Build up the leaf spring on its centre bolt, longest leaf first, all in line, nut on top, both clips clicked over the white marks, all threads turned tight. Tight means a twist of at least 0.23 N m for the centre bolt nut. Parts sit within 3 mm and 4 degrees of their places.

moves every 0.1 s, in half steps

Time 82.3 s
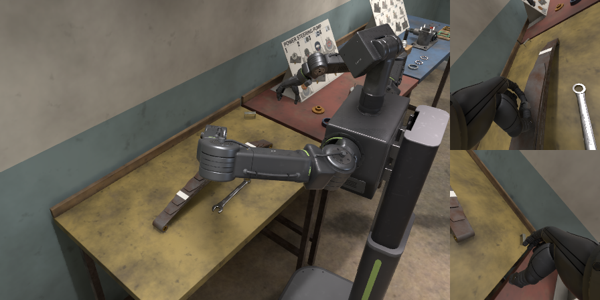C538 R566720617500600500410500543058t512504605i518575605m504574605r490575602l477576591e662676613 L496735532499600498496498400005t514474590i516449592m505463554r492467549l482466544e498660442

L502498497504618498500t502493497i501511494m500499498r500499498l500499498
L502498497502632497500
L505498496502640497500i501510495
L505498496503616495500t500497499i500504498
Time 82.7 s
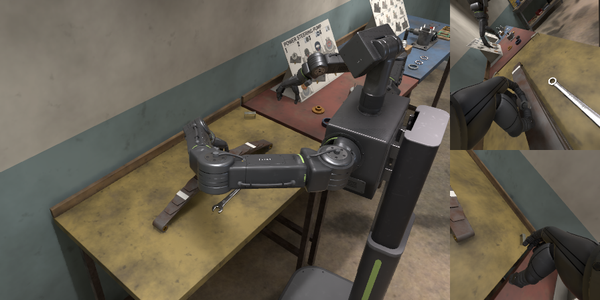C538 R566720617500600500410500543058t512504605i518575605m504574605r490575602l477576591e662676613 L496735533499600499428498430005t515474590i517449592m505462553r492466548l482465543e496674447

L503498495503574495500t499500500i499500500m500501501r500501501l500501501
L502498494501502498500t500501500i500499500e498498503
L501500496500432500500t500502500i500499500e504478454
L501500496499386502500t500503500i500498500
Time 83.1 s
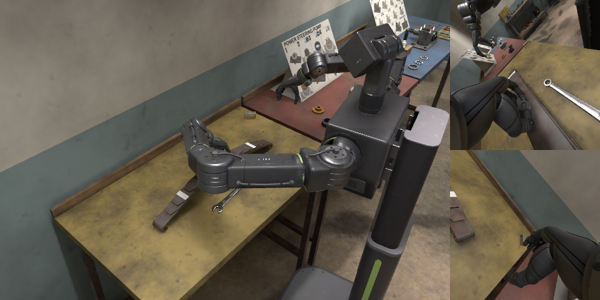C538 R565720617500600500410500543058t512504605i518575605m504574605r490575602l477576591e662676613 L496735532499600499431499428008t514475590i516447593m505463554r492467549l482466544e496675449

L501498496502368501500t500504500i500497499
L499496497503370499500i499495499m500500504r500500502l501501503e514426454
L501496498506380499500i498495498m500500505r500499504e512430474
L504496498506390499500i498497499m500501506
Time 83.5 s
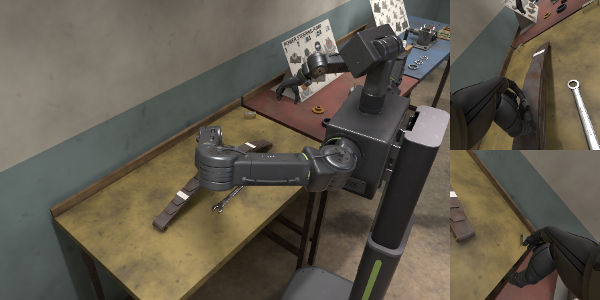C538 R565720616500600500410500543058t512504605i518575605m504574605r490575602l477576591e662676613 L495735532500600498498498400014t514479590i515441591m505463558r492466552l482467547e497665440

L506496499503390499500i499500500m500500505r500500502l500500501
L504494501504382501500r500500502l500500501
L502494501503370502500l500500501
L499494502504358505500i500501500m500500501r500500502l500500501e489512572
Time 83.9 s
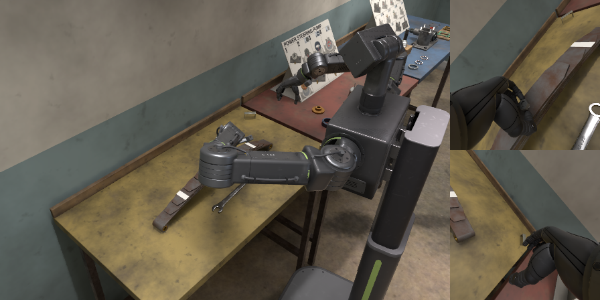C538 R565720616500600500410500543058t512504605i518575605m504574605r490575602l477576591e662676613 L496735531502600498555497416014t514479590i514442591m505463562r492466554l482467548e497665442

L500496500504368505500t500496500i500504500r500500502l500500502e494486597
L500496500504408505500i500505500l500500502e499476581
L501496498501450506500i500505500
Li500505500
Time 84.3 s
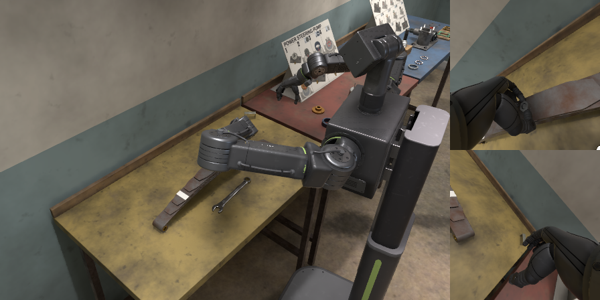C538 R565720617500600500410500543058t512504605i518575605m504574605r490575602l477576591e662676613 L496735532500600500593500463008t514476590i515447592m505464562r492466556l482467550e496662454

L501498496499492502500t500503500i500505500
Li500505500e502492508
Lt500499500i500502499
Lt501493498i501505497m500500498r500500498l500500498
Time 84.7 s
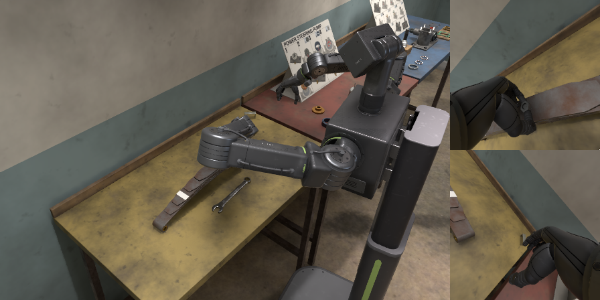C538 R565720617500600500410500543058t512504605i518575605m504574605r490575602l477576591e662676613 L495735532500600500594500465008t514477590i515450592m505464562r492466556l482467550e497661456

Lt501490497i501507495m500500497l501500498
Lr500500497
Lt501491497i502509496m500500497l501499498
Lr500500498
L503496499m500500497r500500498l500500498
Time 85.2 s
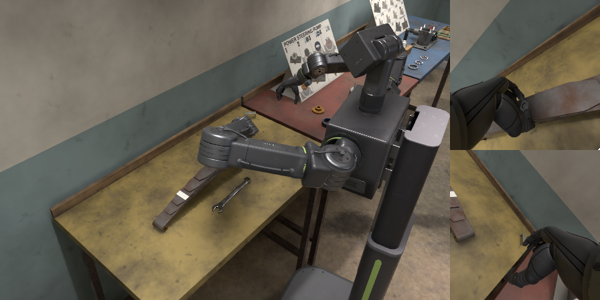C538 R565720617500600500410500543058t512504605i518575605m504574605r490575602l477576591e662676613 L495735532500600500594500465005t514475590i516450591m505463558r492466553l483467547e497661456

Lr500500498l500500498
L503498499
Li501509495m500500498r500500498l500500498
hold
Lm500500498r500500498l500499499
L501498498500504500500
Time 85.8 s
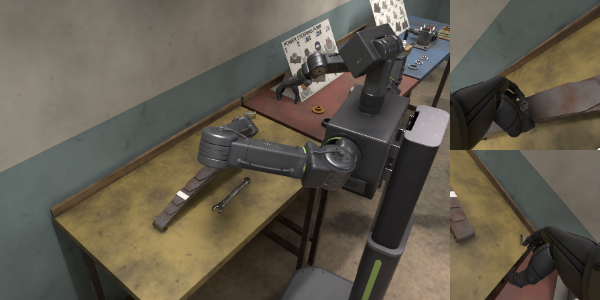C538 R565720616500600500410500543058t512504605i518575605m504574605r490575602l477576591e662676613 L495734532500600500594500465005t514474590i516450592m505463554r492466549l482466544e497661456

L501498498500540500500
L503498499500588500500m500499499r499499499l500499499e504496433
L503500499501626498500
L504500498501642498500e512476431
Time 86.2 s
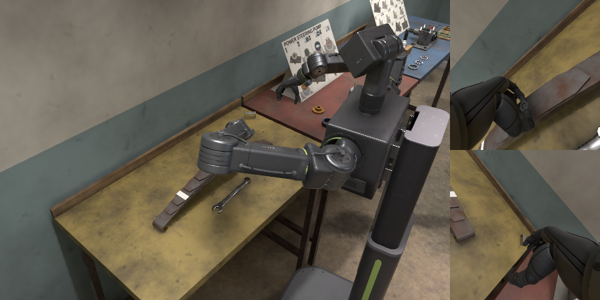C538 R565720616500600500410500543058t512504605i518575605m504574605r490575602l477576591e662676613 L496735532500600499573499431005t514474590i516450592m505463553r491466548l482465543e497660448

L504498498503632499500
L504496498504612501500t502493497r500499499e509470489
L500496500504594501500e499516487
L500496500504592501500e489572481
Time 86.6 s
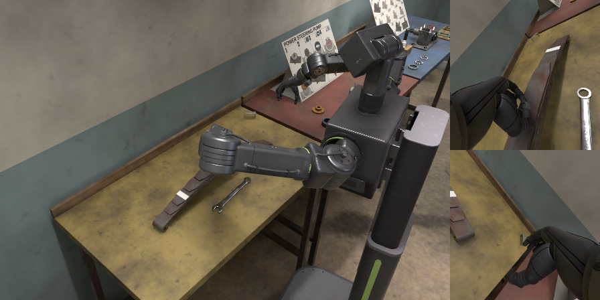C538 R565721617500600500410500543058t512504605i518575605m504574605r490575602l477576591e662676613 L496735532500600498510498401005t514474590i516449592m505462553r491465547l482465543e499657443

L501498498503604499500
L502498497503620499500
L505498496502634497500
L505498496502638497500t501494498i501507497r500499500
